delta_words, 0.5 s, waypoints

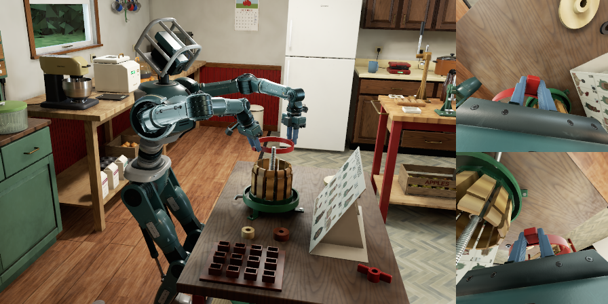R 132 576 1669, 35 90 24, -56 0 83, 24. L 299 580 1780, -1 100 0, 56 0 -83, 24. Base. Camera 799, 1 34 94, 100 -2 0

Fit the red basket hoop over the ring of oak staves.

R right 17 up 77 near 123 ccw 24 tipright 1 close 24 L left 42 up 77 near 66 ccw 24 close 24
